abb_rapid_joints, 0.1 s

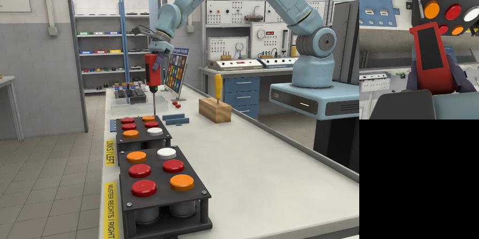R joints 1 41 -6 90 32 29 115, 719 -14 254, 49 17 -85, -35 94 -2, 42. Torso joints 585. Base. Camera 831 952 335, -21 -94 -28, -97 23 -3
MoveAbsJ [1.0,41.1,-5.7,89.6,32.2,29.1,114.9], vmax, fine, tool0;
g_MoveTo 41.6;
Set_torso [585.3];
Set_base [0.0,0.0,0.0];

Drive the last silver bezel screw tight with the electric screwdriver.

MoveAbsJ [1.2,41.8,-5.4,89.6,32.6,28.4,114.8], vmax, fine, tool0;
g_MoveTo 31.8;
Set_base [0.0,0.1,0.0];
